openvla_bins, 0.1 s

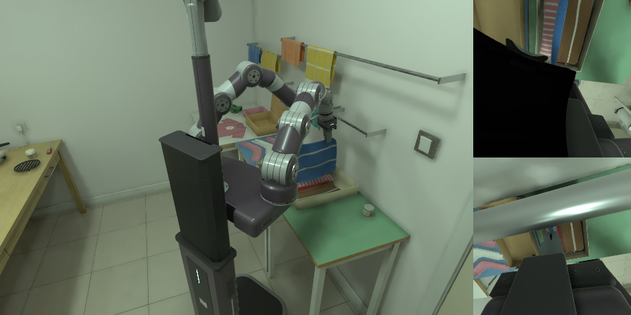R 458 -91 1384, 25 81 53, 24 48 -84, 2. L 289 -54 1350, 12 85 51, 24 47 -85, 2. Base. Camera 927, -6 -86 -50

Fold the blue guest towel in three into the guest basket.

128 128 128 128 128 128 8 128 128 128 128 128 128 8 128 128 128
